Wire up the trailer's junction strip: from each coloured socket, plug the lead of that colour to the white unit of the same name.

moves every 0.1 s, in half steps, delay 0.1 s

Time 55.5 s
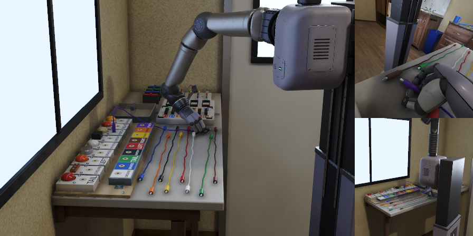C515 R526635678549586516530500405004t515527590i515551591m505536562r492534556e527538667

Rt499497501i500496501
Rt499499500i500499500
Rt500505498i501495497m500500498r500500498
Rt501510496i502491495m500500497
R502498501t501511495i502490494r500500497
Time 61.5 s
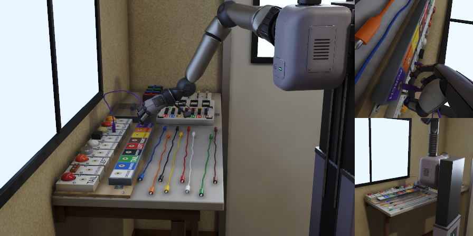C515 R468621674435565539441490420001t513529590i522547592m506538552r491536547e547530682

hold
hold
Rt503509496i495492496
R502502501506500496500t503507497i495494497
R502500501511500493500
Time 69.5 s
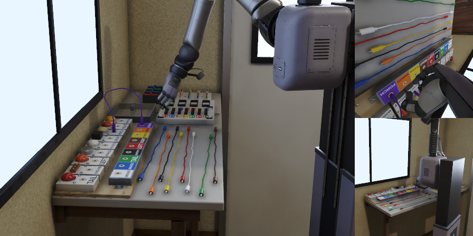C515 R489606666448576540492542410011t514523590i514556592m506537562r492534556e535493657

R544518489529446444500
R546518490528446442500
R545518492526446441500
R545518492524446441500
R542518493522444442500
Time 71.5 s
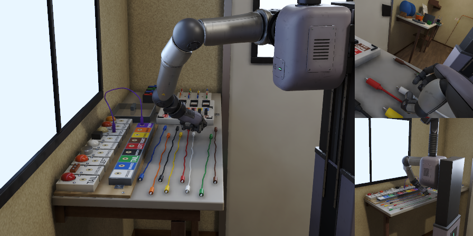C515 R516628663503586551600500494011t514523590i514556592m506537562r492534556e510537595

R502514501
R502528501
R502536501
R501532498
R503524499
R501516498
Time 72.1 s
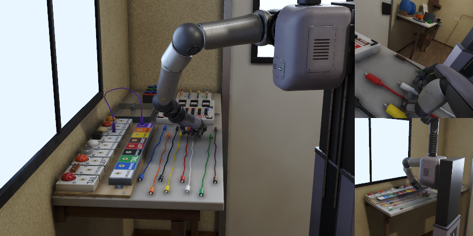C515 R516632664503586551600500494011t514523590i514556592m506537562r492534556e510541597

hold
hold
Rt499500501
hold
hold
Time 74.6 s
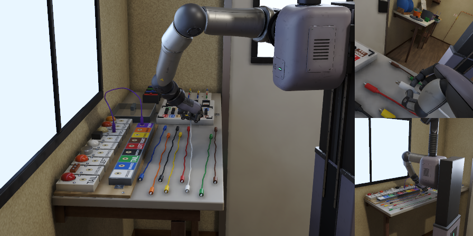C515 R514617660499589546599506489002t515526590i516545592m506537555r492534550e512524594

R453462402450538553500m500501498r500501498
R452476399450538553500
R450484399450538555500
R448486396449540552500
R447488394449542552500r500501499
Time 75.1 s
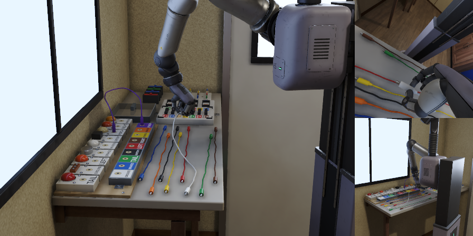C515 R505609642478595521588528463003t515526590i516545592m506538553r492535548e517500603

R447488389450542553500e532444618
R444488384450544553500e532460637
R442488379452546554500
R443488380454546548500e526518673
R447488387461542540500e510534628
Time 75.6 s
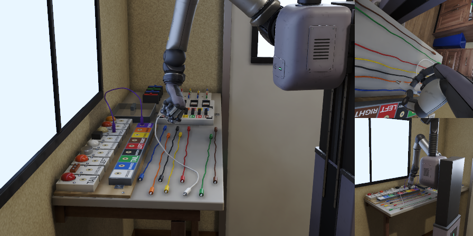C515 R492607618445584499557537427003t515526590i516545592m506538553r492536547e522490625

R451488395466540533500e487536544
R448490390466540531500e465530459
R439490374465546535500e451532401
R430490358463552536500e449542377
R426488351463556536500e453552370
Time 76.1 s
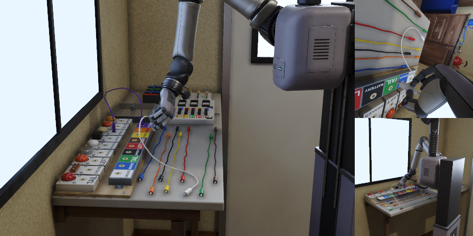C515 R481604596426567498526525407003t515526590i516545592m506538553r492536547e520495633

R424496350463556534500e458564374
R426506355464554532500e464580380
R434528376470546526500e469596399
R446556410477534520500
R461574447485520512500
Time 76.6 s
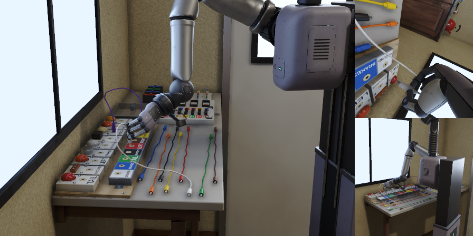C515 R467602571415552511490506401003t515526590i516545592m506538553r492536547e512508610

R473580474
R484566490
R492542497
R498520499
hold
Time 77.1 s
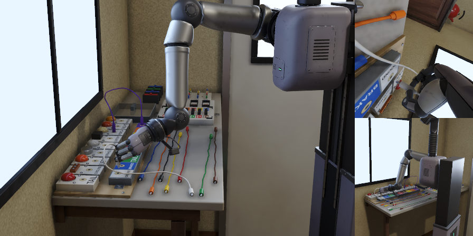C515 R460615562414548517478497402003t515526590i516545592m506538553r492536547e509524603

hold
hold
hold
hold
hold
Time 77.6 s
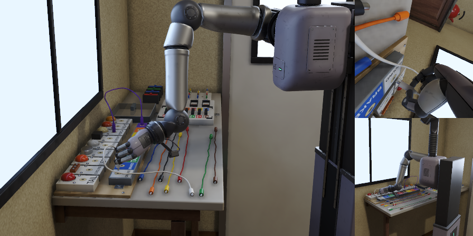C515 R460617562414548517479496402003t515526590i516545592m506538553r492536547e509525603

R502498501
hold
hold
R501502496500500506500
R502506494499500510500
R502510494499500510500
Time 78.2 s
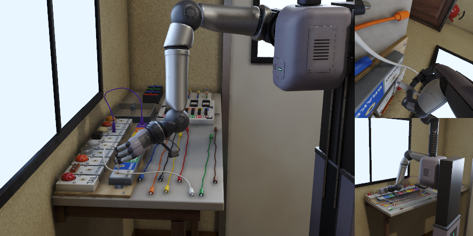C515 R460617562414547517479496402003t515526590i516545592m506538553r492536547e509525603

R501512496
R503510499498500499500
R503510499497500491500
R503508499494500481500
R502508501491498472500
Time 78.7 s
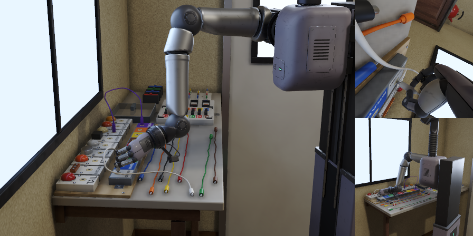C515 R460619561413546516479494402002t515526590i516545592m506538553r492536547e509528602

R502506501489498465500
R502506501489498463500
R502504501493498470500
hold
hold
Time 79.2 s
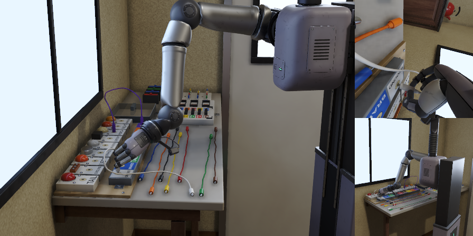C515 R460620561423562512478493403002t514526590i516545592m506538553r492536547e508524606

hold
hold
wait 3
R502506501498500499500t502514493i502486490
R501510503496500499500t503521487i504480483m500500501r500500501
R503512503492500499500t504525484i505477479
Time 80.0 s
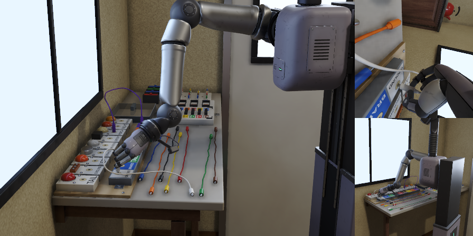C515 R460620561425565512479493403002t514526590i516545592m506538553r492536547e508524607

R503514503492500499500r500501500
R503516503491500501500
R503516503491500501500t505525483i506476478m500500499
R503518503
R503520503494500500500
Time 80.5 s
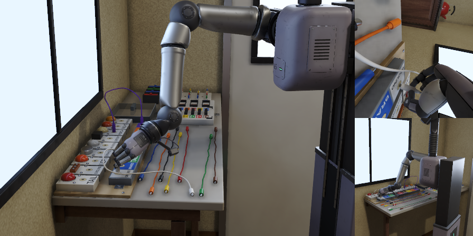C515 R460621562424565508478487403001t512528590i516545593m506538553r492537547e507526610

R503522503494500500500
R503524503494500500500
Re497526509
R504522501499500497500
R504516499506500496500
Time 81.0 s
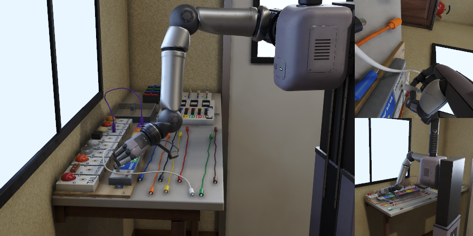C515 R460622562423564505479482404000t509529589i515546593m506538553r492537547e507529611

R504510499511500493500
R505506497513500494500
R505502497513500494500
R505500497509500497500i507475476
R504500499
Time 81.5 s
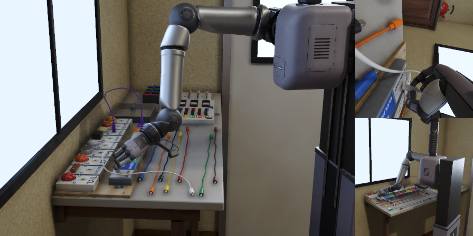C515 R460622562425565508478486403000t510529589i515546593m506538553r492537547e507527610

hold
hold
hold
R504504501497500503500t508525483
R506506502494500506500
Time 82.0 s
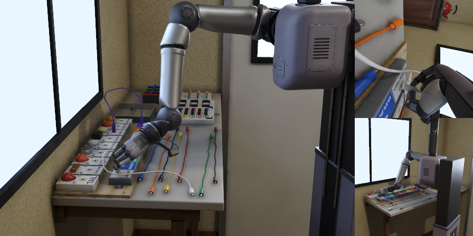C515 R460622562425565510478489403001t510529590i515546593m506538553r492537547e507526609

R506510502491500508500
R506514502490500505500
R506516502491500503500
R503518503493500502500
R503518503494500500500
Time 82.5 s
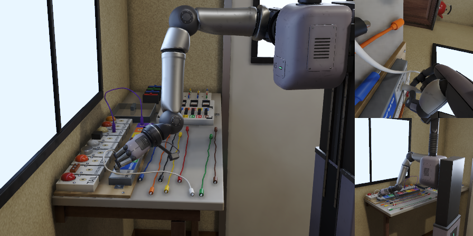C515 R460623562422562506478482404001t510529590i515546593m506538553r492537547e507529611

R503520503494500500500
hold
hold
R504514501503500497500
R503510499508500494500
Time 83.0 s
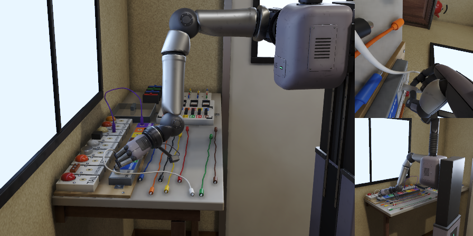C515 R460623562421561504479478405000t509529589i515546593m506538553r492537547e507531612

R503506499513500494500
R503502499513500494500
R503500499509500497500
hold
hold
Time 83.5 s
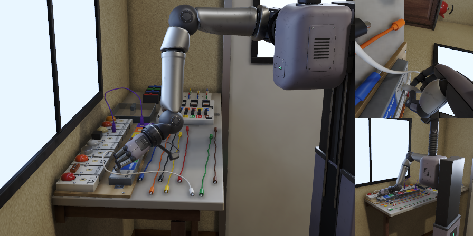C515 R460623562423563508478485404000t510529590i515546593m506538553r492537547e507529610

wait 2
Rt507522485i506477479m500500501r500499501
Rt506513493i503488489m500499504r500498503
Rt504500500i500503497m500500505r500499504
Rt504494502i499509499m500498507r500498506
Rt504493502i499510499m500499506r500498507
Rt503493502i499509500m499500505r500499506
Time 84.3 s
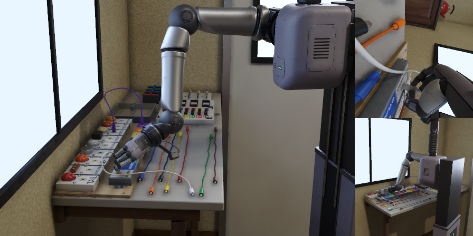C515 R460623562423563508478486404003t513528590i515549591m506537557r492535551e507529610

Rt501498500i500503500r500500505
Rt500500499
hold
Rt499501499i500499500
R510488495
R526466492r499501500
